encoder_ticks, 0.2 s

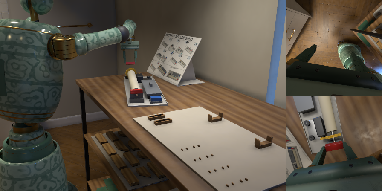R joints 112 19 -95 55 -136 137 122, 622 -209 117, -19 -17 -97, -66 75 0, 55. L joints 112 90 -81 132 147 -128 89, 361 381 128, 0 0 -100, 0 -100 0, 110. Torso joints 206. Base. Camera -761 -1313 442, 77 56 -30, 59 -81 -1
3326,2266,970,2673,497,3609,3436,55,3319,3072,1128,3554,3717,595,3061,110,206,0,0,2048

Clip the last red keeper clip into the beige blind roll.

3315,2269,975,2676,496,3599,3444,44,3319,3071,1128,3554,3717,595,3062,110,206,0,0,2048
